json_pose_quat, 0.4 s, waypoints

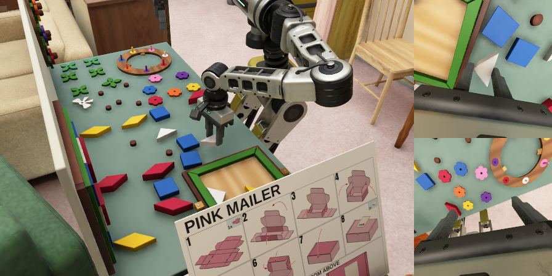R 360 -180 251, 0 0 -100, 0 -100 0, 110. L 291 321 76, 0 -1 -100, 38 -93 1, 36. Base. Camera 516 1053 731, -20 -73 -65, -96 26 0
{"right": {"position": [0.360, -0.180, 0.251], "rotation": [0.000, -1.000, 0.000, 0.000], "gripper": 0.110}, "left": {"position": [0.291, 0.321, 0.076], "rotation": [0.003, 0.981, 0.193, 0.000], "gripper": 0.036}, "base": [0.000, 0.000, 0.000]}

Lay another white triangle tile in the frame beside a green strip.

{"left": {"position": [0.269, 0.398, 0.071], "rotation": [0.001, 0.994, 0.110, 0.000], "gripper": 0.000}}
